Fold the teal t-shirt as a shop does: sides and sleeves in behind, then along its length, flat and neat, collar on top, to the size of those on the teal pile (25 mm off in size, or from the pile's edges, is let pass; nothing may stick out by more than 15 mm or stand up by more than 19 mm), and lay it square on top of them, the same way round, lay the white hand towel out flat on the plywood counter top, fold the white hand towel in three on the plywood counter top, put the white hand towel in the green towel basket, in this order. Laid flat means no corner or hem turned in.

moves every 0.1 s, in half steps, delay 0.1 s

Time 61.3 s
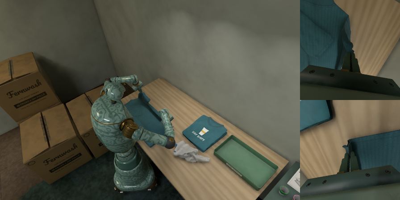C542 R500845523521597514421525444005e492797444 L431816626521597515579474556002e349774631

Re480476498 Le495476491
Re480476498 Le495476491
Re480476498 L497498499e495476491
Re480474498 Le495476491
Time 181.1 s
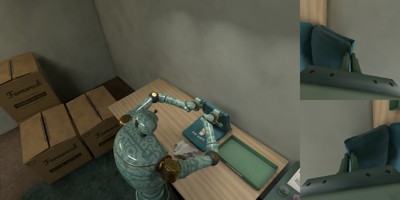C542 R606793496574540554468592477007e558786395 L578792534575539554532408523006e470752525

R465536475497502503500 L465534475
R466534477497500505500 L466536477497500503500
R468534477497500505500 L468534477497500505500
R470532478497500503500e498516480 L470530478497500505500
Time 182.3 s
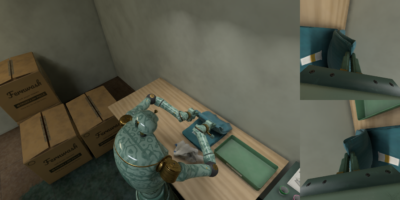C542 R590810485572547551462588473007e556796386 L563809523572546552538411527006e465759529

hold
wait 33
R497500499 L497500499498500501500
R492506494 L492506494
R484514488499500503500 L484514488499500503500e500500500
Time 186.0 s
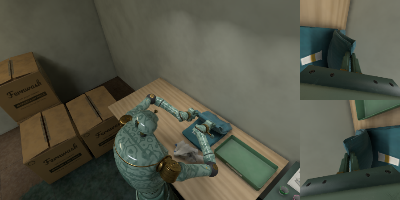C542 R590810485572547551462588473007e555797386 L562810522572547551538412527006e465759529

R478520484497500505500 L479520486497500505500
R478522482497500505500 L478520482
R476524482497500503500 L473526481497498505500
R471528482497500503500 L471528482495498506500
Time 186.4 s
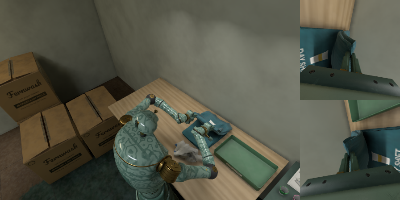C542 R585815481570550550459586471007e554800383 L557815518570550551541413529006e464761530

R471530480495500506500 L471530480495500506500
R470530478495500506500 L468532478495500506500
R468532477495500506500 L468532477495500506500
R467534475496500508500 L468534477495500506500e496512501
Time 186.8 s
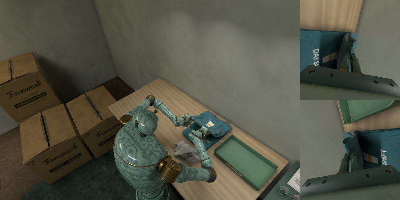C542 R578823477568554549456584468007e551804379 L551822514568555549544416532006e462765530

R468534477496500508500 L468534477496500508500
R468534477495500506500e491512484 L468534477496500508500
R468534477495500506500 L468534477495500506500
R468534478495500506500 L468534477495500506500
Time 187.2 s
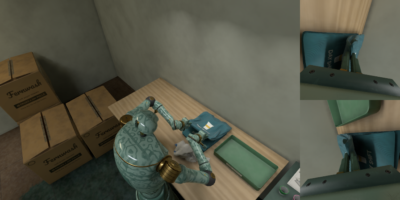C542 R571830471565559547452581465007e549807375 L544830509565559547548420535006e461768530

R470534478495502506500 L468534478495500506500
R473530479495500506500 L473530481495500506500
R475528480495500506500 L473528481495500506500
R476528482495500506500 L476526482495500506500
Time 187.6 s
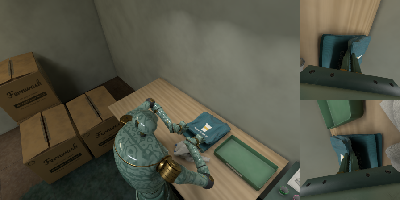C542 R565838467563563545449577463007e546811372 L538837505563564545552423537006e460772530

R476524484497500505500 L478524484497500505500e501510497
R479522488497500505500 L481522485497500505500e503508497
R484518488 L483518486e499510498
R486514490499500503500 L484514490499500503500e499508498
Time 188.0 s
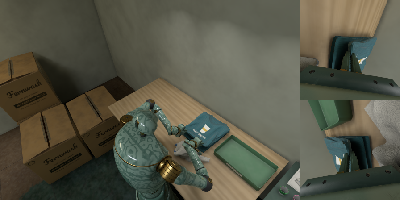C542 R561843464561566544446575462007e544813370 L533842501561566543554425539006e460775529

R491508492 L490508495
R497502497498500501500
hold
hold
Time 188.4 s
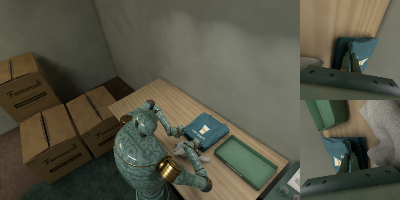C542 R560844463560567543446574461007e544814370 L532843501560567543555426539006e460775529

hold
hold
hold
hold
L499500498
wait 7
R497502499502500499500 L497502499
R496504499 L496504499499500498500
R496506499501500497500 L493506498501500497500
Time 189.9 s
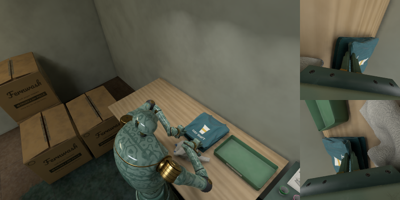C542 R560844463561566544446575461007e543814369 L532844501560567543554426539006e460776529

R493508498503500497500 L493506498503500497500
R493506498 L495508497
R495504497501500497500 L495506497501498497500
hold
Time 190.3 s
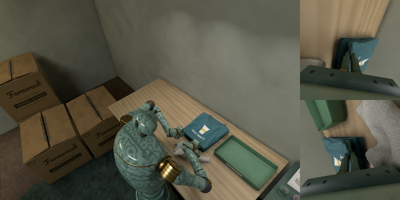C542 R559846463562565545447576463007e543815369 L531845500562565544553424538006e460778529

L497500499
hold
hold
hold
R498500501
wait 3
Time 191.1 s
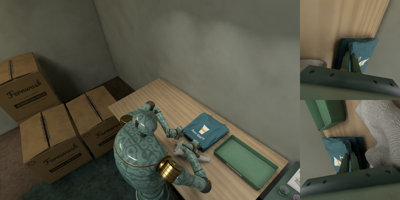C542 R558846463562564545448577463007e542815369 L531846500562565545552424538006e459779529

R499498498500500500515 L500500500500500500516
hold
hold
hold
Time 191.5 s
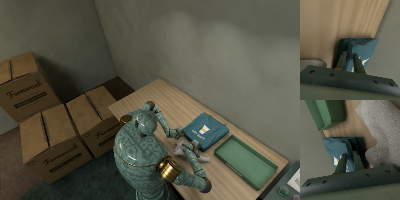C542 R558846463562564545448577463022e542815369 L531846500562565545552424538022e460779529

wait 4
R501500502
hold
hold
hold
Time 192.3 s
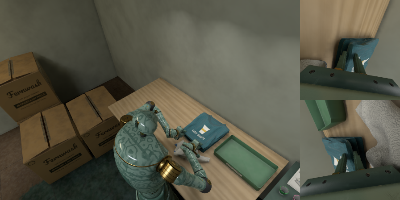C542 R559846463562564545448577463022e542815369 L531846500562565545552424538022e460779529

R494498494 L492496494
R486496490 L486496490500502500500
R481492487 L482494489
R478490484e497500490 L479490486
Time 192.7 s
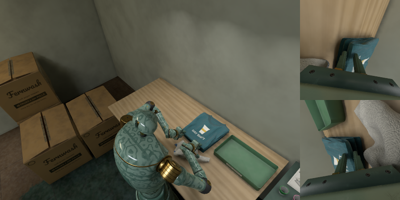C542 R556845461562564545448577463022e541815367 L529845499562565544553424538022e458779529

R475488480 L476486482
R473482479 L473482481
R471476480497500503500 L471474480499500503500
R471470480494500506500 L471468480495500506500
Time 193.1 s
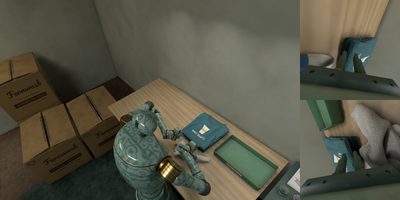C542 R550842457562565544447576462022e540817365 L523841495562565544553424538022e457780530

R473462481494500508500 L473462481495500506500e500482506
R475460480496500508500 L476460482496500508500
R478462484497500505500 L478462484
R481466487497500503500 L481466487497500505500
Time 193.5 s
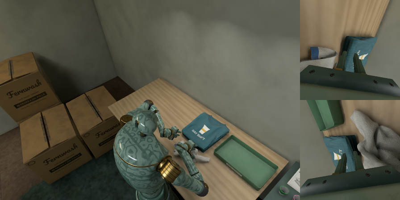C542 R545833453558570542443572459022e536819366 L517833491559569542557428540022e456776531

R489480493 L489480491
hold
L502500499
hold
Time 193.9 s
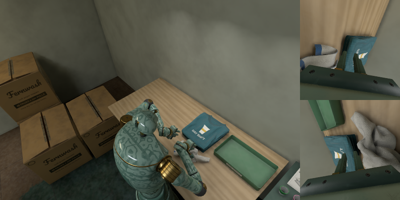C542 R543831452557570542443571459022e534820367 L516830490558571541558429541022e456775532

hold
hold
R513492507497500503490 L512494511499500503490
R528488515495500506500 L524488522495500506500
R539484519496500508500e522484523 L530484530494498506500
